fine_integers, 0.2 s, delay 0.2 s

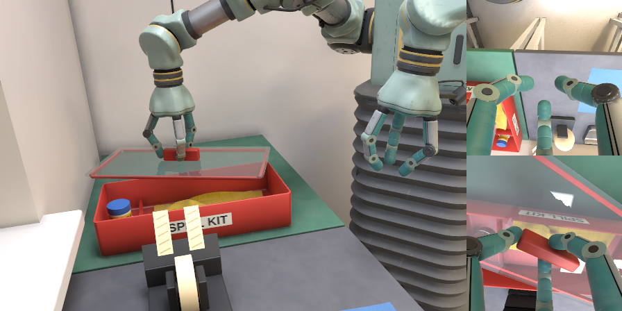R 524 -407 131, 0 0 -100, -44 90 0, 30, tips 0 -37 146, 13 7 146, -14 9 146. L 467 26 170, 7 -15 -99, 20 97 -14, 30, tips 0 23 147, 20 -11 146, -20 -11 146. Base. Camera 1101 194 435, -74 -57 -36, -59 80 -7
52444,-40665,13118,7096,-30590,-30,3012,0,-3718,14556,1320,744,14586,-1435,883,14561,46711,2608,16992,3004,30367,-2253,3006,0,2324,14663,1991,-1141,14646,-1990,-1134,14628,0,0,0

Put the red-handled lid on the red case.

55939,-35407,12933,11777,-29136,-85,1520,0,-1606,13870,-1382,-654,12678,1256,-359,12758,46697,2632,17008,3004,30363,-2263,3064,0,2381,14670,2026,-1211,14671,-2048,-1182,14648,1,-3,-2
